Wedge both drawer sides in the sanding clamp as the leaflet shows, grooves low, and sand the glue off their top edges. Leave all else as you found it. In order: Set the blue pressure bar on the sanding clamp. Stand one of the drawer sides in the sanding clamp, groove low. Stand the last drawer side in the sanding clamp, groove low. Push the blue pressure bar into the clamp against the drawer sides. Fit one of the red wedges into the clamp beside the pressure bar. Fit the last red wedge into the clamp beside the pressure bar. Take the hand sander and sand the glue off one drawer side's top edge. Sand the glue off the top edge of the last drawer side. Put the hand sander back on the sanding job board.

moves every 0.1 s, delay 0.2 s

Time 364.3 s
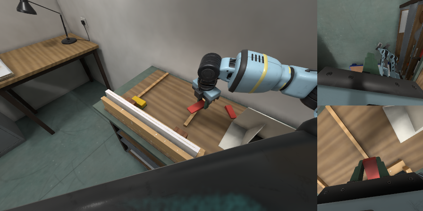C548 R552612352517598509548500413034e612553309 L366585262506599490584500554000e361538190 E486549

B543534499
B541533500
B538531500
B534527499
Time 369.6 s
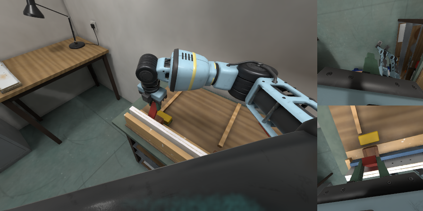C548 R495611346507599508579499439035e566557326 L366585262506599490584500554000e359538191 E486549

R491495488489500508500
R492497489491500507500
R494498492493500505500
R497499497496500503500
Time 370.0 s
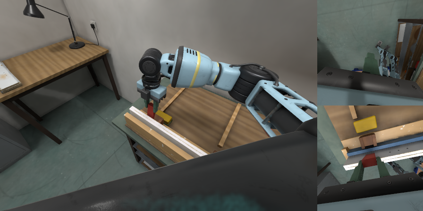C548 R491608341495599491579499439035e568559325 L366585262506599490584500554000e359538191 E486549

R501500502498500502500
R505502507
R509504510
R508507509
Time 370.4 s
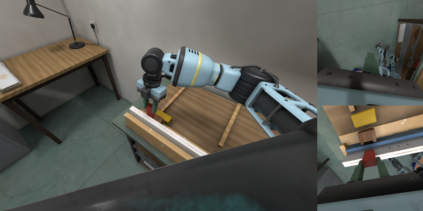C548 R491608340490599486579499439034e568561325 L366585262506599490584500554000e359538191 E486549

R505510507
R502509503
hold
hold
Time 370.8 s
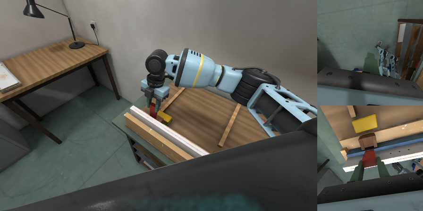C548 R493611344491598486579499439034e570562325 L366585262506599490584500554000e359538191 E486549

hold
R500502500503500497500
R499504499506500495500
R498504498507500495500
R498504498506500495500
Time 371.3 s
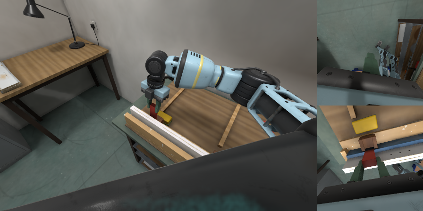C548 R494612344492599488579499439034e570562325 L366585262506599490584500554000e359538191 E486549

R499507498
R500508499501500499500
R499506498
R497502497
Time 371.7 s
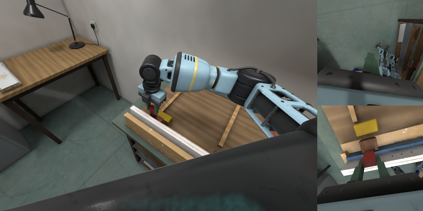C548 R493615343499600496579498439034e567562325 L366585262506599490584500554000e359538191 E486549

R498502498
R500505499e499498500
R501508500
R500509501
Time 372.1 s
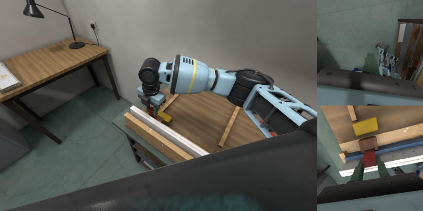C548 R492616342499600496579498439034e567563325 L366585262506599490584500554000e359538191 E486549

R500508500
R500502500
hold
hold
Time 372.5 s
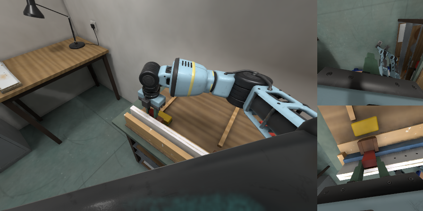C548 R492620342499600496579498439034e567564325 L366585263506599490584500554000e359538191 E486549

R500505500498500501490
R500510501496500502500
R500511501496500503500
R500510500496500503500
R499511499497500503500
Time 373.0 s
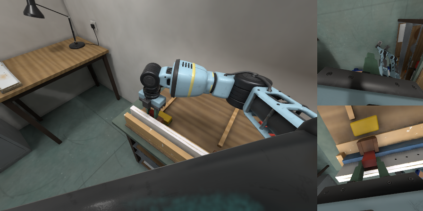C548 R492622343497600493579498439034e567565324 L366585263506599490584500554000e359538191 E486549

R499513499498500502500
R499513499
R500514499
R501513500
